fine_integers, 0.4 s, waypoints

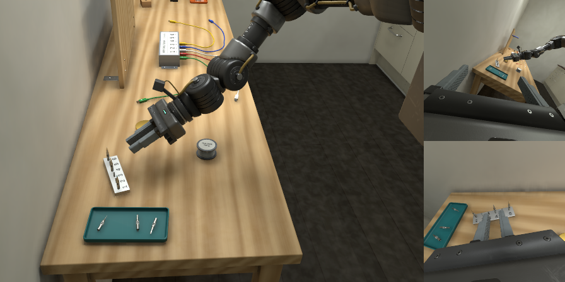R 605 -413 77, 83 26 -50, 30 -95 0, 21. L 602 136 185, 25 -97 -7, -95 -26 15, 110. Base. Camera 518 358 666, -10 -79 -60, -99 10 5
60453,-41308,7742,-25738,-3959,-14793,2070,60179,13637,18540,15052,-9942,12524,11000,0,0,0

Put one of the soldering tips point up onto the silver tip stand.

59134,-41694,11201,-25717,-3996,-14752,4554,60185,13663,18529,15057,-9940,12524,11000,22,-1,-5
